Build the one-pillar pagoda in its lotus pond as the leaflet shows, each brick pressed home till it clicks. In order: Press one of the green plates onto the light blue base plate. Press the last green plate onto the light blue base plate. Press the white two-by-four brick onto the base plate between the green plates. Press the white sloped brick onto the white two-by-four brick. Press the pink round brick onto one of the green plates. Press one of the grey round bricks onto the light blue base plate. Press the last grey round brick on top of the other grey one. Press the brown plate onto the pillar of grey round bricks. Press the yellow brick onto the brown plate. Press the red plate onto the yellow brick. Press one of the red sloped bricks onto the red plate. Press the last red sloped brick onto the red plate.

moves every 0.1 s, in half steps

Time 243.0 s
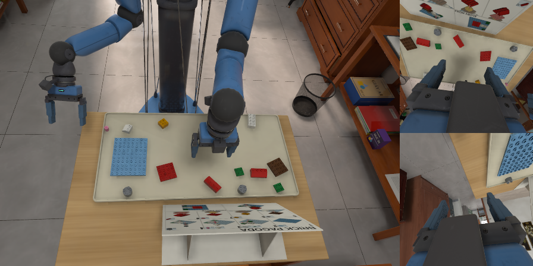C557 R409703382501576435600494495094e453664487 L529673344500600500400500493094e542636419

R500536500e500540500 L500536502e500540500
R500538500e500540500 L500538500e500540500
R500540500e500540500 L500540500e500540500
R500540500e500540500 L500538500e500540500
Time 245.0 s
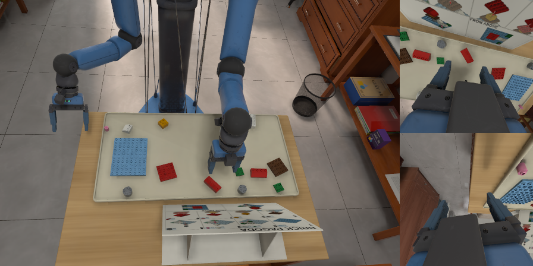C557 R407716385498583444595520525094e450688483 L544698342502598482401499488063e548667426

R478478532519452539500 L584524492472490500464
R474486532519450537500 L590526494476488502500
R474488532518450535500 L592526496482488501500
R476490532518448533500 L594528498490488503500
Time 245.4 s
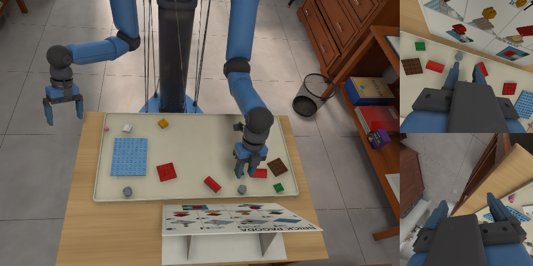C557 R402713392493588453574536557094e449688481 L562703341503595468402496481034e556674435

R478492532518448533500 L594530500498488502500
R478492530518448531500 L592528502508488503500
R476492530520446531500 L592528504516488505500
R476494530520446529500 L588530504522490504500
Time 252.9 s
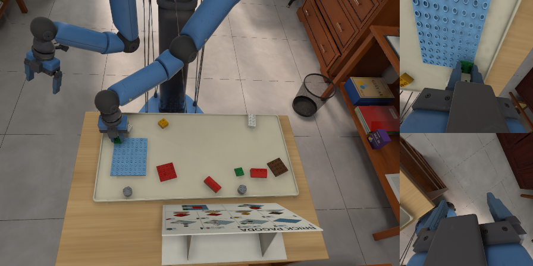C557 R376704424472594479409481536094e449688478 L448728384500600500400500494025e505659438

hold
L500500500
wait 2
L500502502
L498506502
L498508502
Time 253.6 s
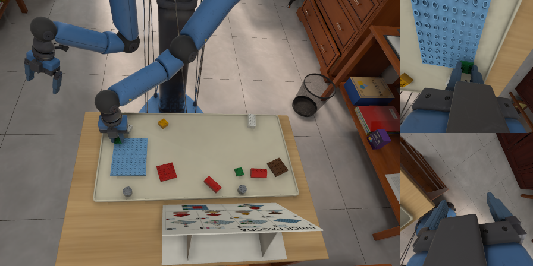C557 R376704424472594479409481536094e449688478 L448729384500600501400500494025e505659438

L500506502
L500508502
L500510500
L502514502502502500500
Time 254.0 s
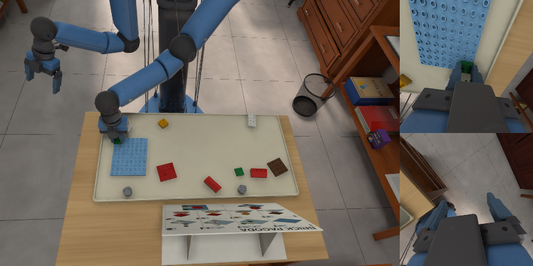C557 R376704424472594479409481536094e449688478 L448730384500600500400500494025e505658438

L502518502
L502516502502500498500
hold
hold
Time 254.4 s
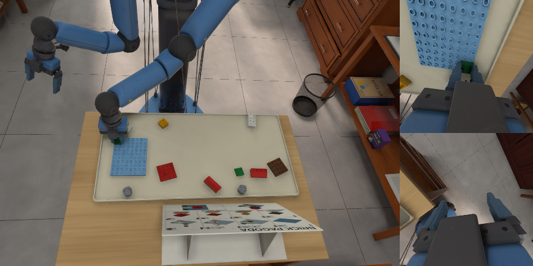C557 R376704424472594479409481536094e449688478 L448731384500600501400500495025e504657438

L502506502
L500500500500500500511
hold
hold
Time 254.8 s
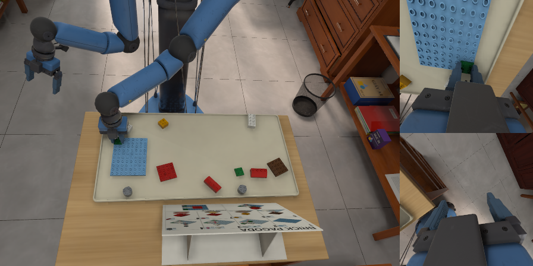C557 R376704424472594479409481536094e449688478 L447731384500600501400500495025e505658438

hold
hold
L500498500
L500494500
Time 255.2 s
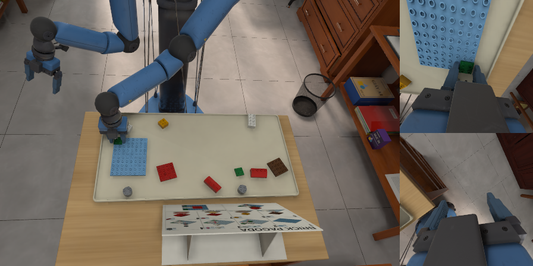C557 R376704424472594479409481536094e449688478 L448731384500600501400500495036e505658438

L504472500
L514452497496500502500
L541452487490498505500
L571460481484496507510
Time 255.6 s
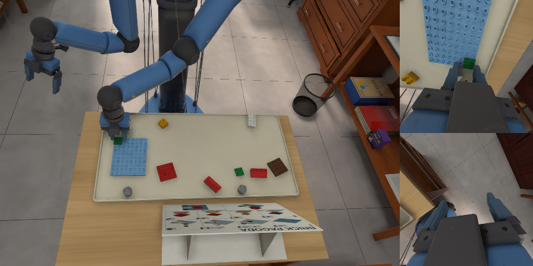C557 R376704424472594479409481536094e449688478 L452723383498600497400498494036e510664441

L591474476480496507500
L600490473478496507500
L602498473479496509500
L602498473481496509500
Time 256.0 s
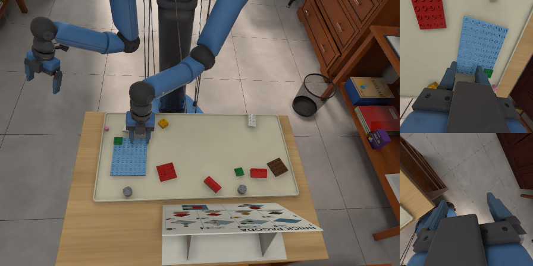C557 R376704424472594479409481536094e449688478 L470719378493598483401491492046e526677450

L602498473482494507500
L600498473486494505500
L601498475490494505500
L601498475492494505500
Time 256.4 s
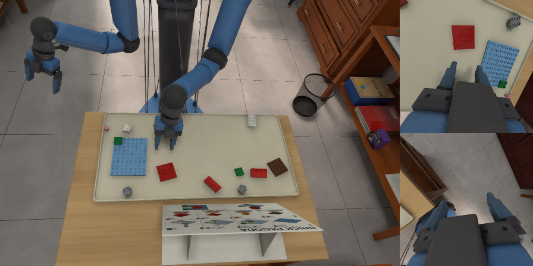C557 R376704424472594479409481536094e449688478 L495719371487595471402484489046e539683457

L603500477
L603500477500496500500
L601498479506494498500
L603500479510494497500
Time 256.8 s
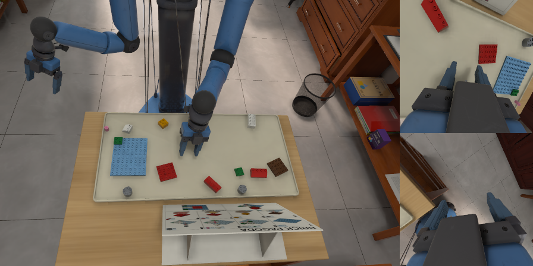C557 R376704424472594479409481536094e449688478 L518718366487595470403483486046e546684458

L603500481514494495500
L603500481516494493500
L603500483518494493500
L603500483522496493500
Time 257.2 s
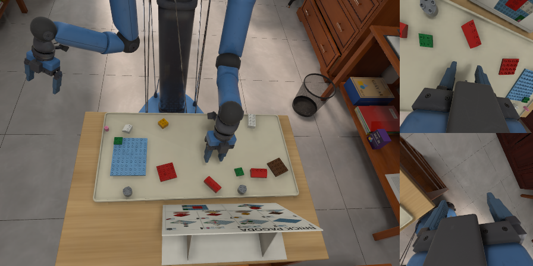C557 R376704424472594479409481536094e449688478 L541719362492598481403488480046e551682450

L603502483521496491500
L603508483521496491500
L583522488517496491500
L558534492514498493500
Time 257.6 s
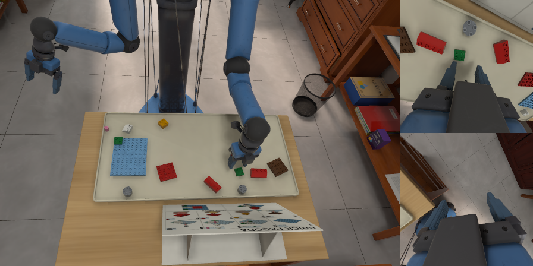C557 R376704424472594479409481536094e449688478 L561720359498600496403497476046e557676439

L530534496
L508524499
L498514502
L498504500
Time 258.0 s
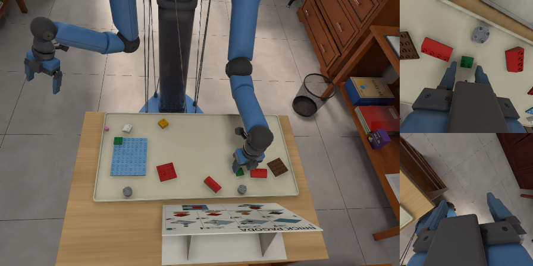C557 R376704424472594479409481536094e449688478 L567727358500600500403500476046e559675437

hold
hold
L500512498
L500524496
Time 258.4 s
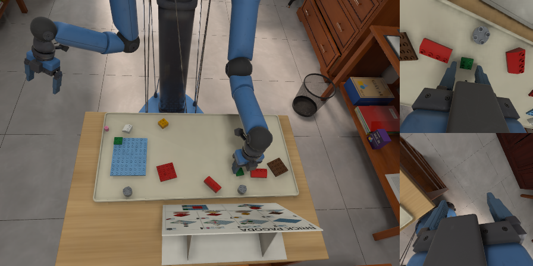C557 R376704424472594479409481536094e449688478 L567729358500600500403500476046e559675437

L500526496
L500520498
L500510500
hold
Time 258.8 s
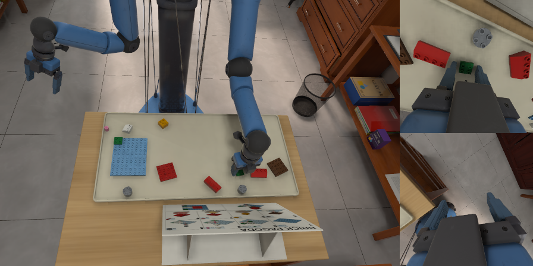C557 R376704424472594479409481536094e449688478 L567733357500600500403500476046e559675437

L500500502
L500500502500500500460
L500500500500500500460
L500500500500500500460
hold
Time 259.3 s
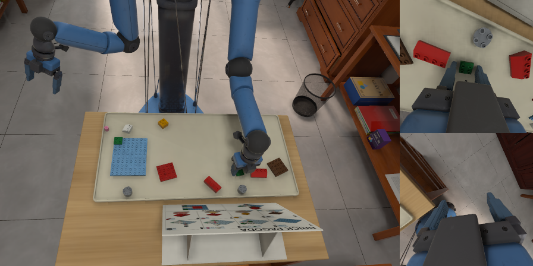C557 R376704424472594479409481536094e449688478 L567733357500600500403500476045e559675437

hold
L500498500500500500470
hold
hold
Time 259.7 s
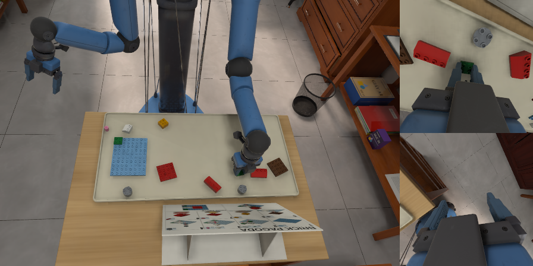C557 R376704424472594479409481536094e449688478 L567733357500600500403500476025e559675437

L498486500
L494460500498500500500
L470448506492500503500
L435454517482502505500
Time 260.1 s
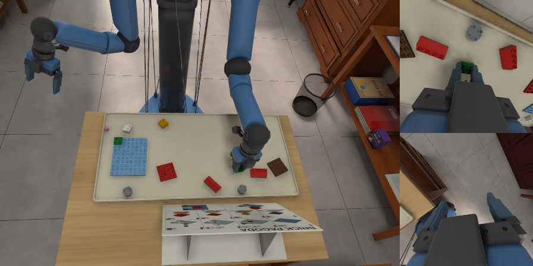C557 R376704424472594479409480536094e449688478 L562724358499600495403497476025e558676439

L409466522474504508500
L399482523472506508500
L397492523474506508500
L397496525478506506500
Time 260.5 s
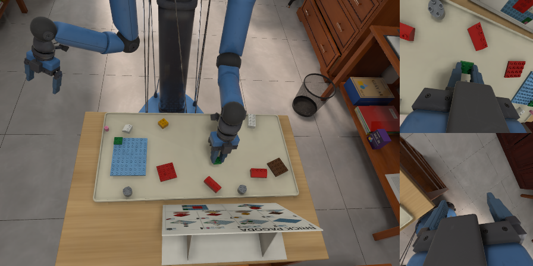C557 R376704424472594479409481536094e449688478 L540720363493597475402488482025e552683453

L399498525482506505500
L399500525486506505500
L398498527492506501500
L398498531500508498500
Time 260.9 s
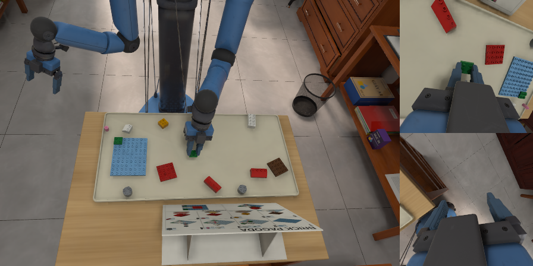C557 R376704424472594479409481536094e449688478 L517720369491594468402486487025e547685462

L400500533506508498500
L402500533512506495500
L402498533518506495500
L404498533522506493500
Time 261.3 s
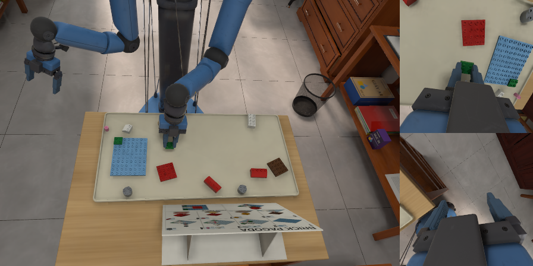C557 R376704424472594479409481536094e449688478 L495720377494597478401491491025e539683458

L408500534524506492500
L418502532524504494500
L432506527520502495500
L443510522516502495500
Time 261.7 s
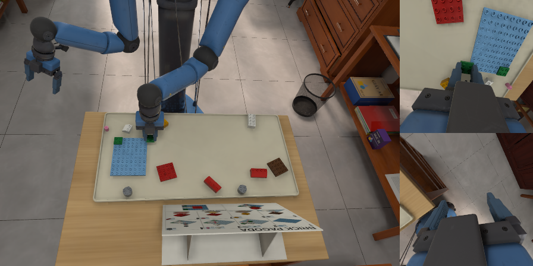C557 R376704424472594479409481536094e449688478 L479721383498600492400498493025e528677450

L457514517514502497500
L471520512510502499500
L482526507504502500500
L492528503
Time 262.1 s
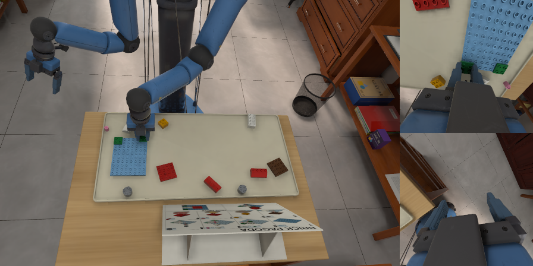C557 R376704424472594479409481536094e449688478 L472726386500600500400500494025e523674447

L498522500500500500500
L500510500
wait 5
L500500500
hold
